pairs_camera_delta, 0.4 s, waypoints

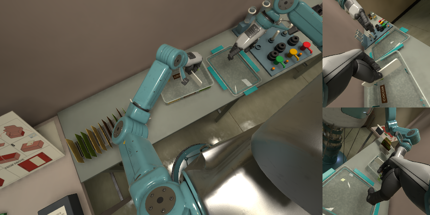R 316 -213 742, 5 33 94, -88 46 -12, 36, tips 15 12 112, 15 82 113, 6 44 74. L 132 -158 786, 8 31 95, -78 61 -14, 0, tips 15 -39 124, 22 -52 126, 4 -54 125. Base. Camera 786, -5 -33 -94

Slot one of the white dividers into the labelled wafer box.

R: grip=+1 thumb thumb_x=+0 thumb_y=+0 thumb_z=+0 index index_x=+0 index_y=+0 index_z=+1 middle middle_x=+0 middle_y=+0 middle_z=+0 | L: position x=+1 y=+3 z=+10 rotation rx=+1.0 ry=+3.6 rz=+7.6 grip=+1 thumb thumb_x=+1 thumb_y=-12 thumb_z=-4 index index_x=-1 index_y=+9 index_z=-3 middle middle_x=+0 middle_y=+4 middle_z=-2 | base forward=+0 left=+0 turn_left=+0.0
